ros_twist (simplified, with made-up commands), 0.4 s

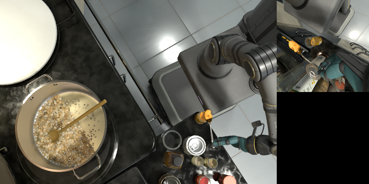R 239 280 127, 94 -32 -6, -10 -14 -99, 0, tips 13 35 104, 19 44 105, 3 44 105. Camera 493 174 1209, -8 -17 -98, -90 44 0

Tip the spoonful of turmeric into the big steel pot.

twist: {linear: {x: 0.000, y: -0.001, z: -0.001}, angular: {x: -0.03, y: 0.01, z: 0.01}}
gripper: {position: 0.000}
thumb: {thumb_x: 0.000, thumb_y: 0.000, thumb_z: 0.000}
index: {index_x: 0.000, index_y: 0.000, index_z: 0.000}
middle: {middle_x: 0.000, middle_y: 0.000, middle_z: 0.000}
